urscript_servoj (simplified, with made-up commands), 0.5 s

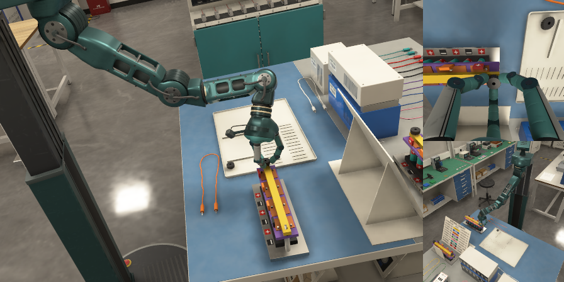R joints 22 42 52 -38 -107 -75, 516 -244 123, 1 0 -100, 69 72 0, 22, tips 0 -19 152, 17 10 152, -17 10 152. Torso joints 784. Base. Camera 202 -1139 880, 15 81 -57, 94 -29 -18
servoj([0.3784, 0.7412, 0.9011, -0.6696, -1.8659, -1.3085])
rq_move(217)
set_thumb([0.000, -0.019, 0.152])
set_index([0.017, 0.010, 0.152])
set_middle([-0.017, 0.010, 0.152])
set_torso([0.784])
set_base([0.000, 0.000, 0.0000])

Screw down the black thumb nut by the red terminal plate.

servoj([0.3733, 0.6947, 0.9940, -0.6965, -1.7960, -1.4835])
rq_move(203)
set_thumb([0.000, -0.024, 0.152])
set_index([0.021, 0.012, 0.153])
set_middle([-0.021, 0.012, 0.153])
set_base([0.000, 0.000, 0.0001])
